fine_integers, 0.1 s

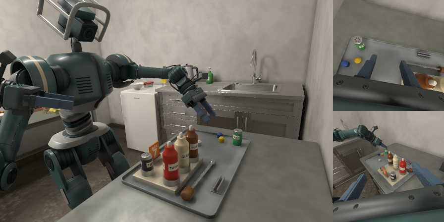R 350 -266 291, 54 79 -29, 84 -54 7, 110. L 580 146 158, 66 -1 -75, -2 -100 0, 56. Base. Camera 832 -538 390, -53 80 -27, 84 54 -6
35018,-26590,29051,-18839,-10912,-14542,11000,57996,14569,15762,29345,-373,11019,5628,0,0,0

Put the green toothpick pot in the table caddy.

35032,-26592,29037,-18842,-10911,-14539,11000,60391,19065,13403,29462,150,11062,5628,-12,1,1
